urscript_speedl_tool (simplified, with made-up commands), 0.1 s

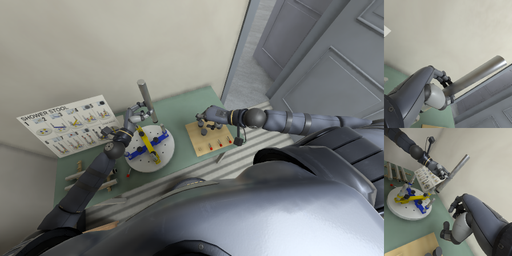R 54 518 296, -37 91 16, -84 -41 36, 14, tips 17 26 106, 17 67 107, 6 44 74, -10 40 66, -22 39 59. L -194 471 352, 84 4 55, 55 1 -84, 22, tips 15 -28 124, 24 -65 125, 6 -66 125, -10 -43 56, -22 -42 51. Base. Head -20 62. Camera 820, 0 88 47, 100 0 0

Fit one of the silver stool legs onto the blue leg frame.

right: speedl(in_tool([0.000, 0.000, 0.000, 0.00, 0.00, 0.00]), a=5)
right: rq_move(217)
right: set_thumb([0.000, 0.000, 0.000])
right: set_index([0.000, 0.000, 0.000])
right: set_middle([0.000, 0.000, 0.000])
right: set_ring([0.000, 0.000, 0.000])
right: set_little([0.000, 0.000, 0.000])
left: speedl(in_tool([-0.069, 0.015, 0.026, 0.00, 0.07, -0.02]), a=5)
left: rq_move(236)
left: set_thumb([0.000, 0.000, 0.000])
left: set_index([0.000, 0.000, 0.000])
left: set_middle([0.000, 0.000, 0.000])
left: set_ring([0.000, 0.000, 0.000])
left: set_little([0.000, 0.000, 0.000])
set_base([0.000, 0.000, 0.00])
set_head([0.00, 0.00])
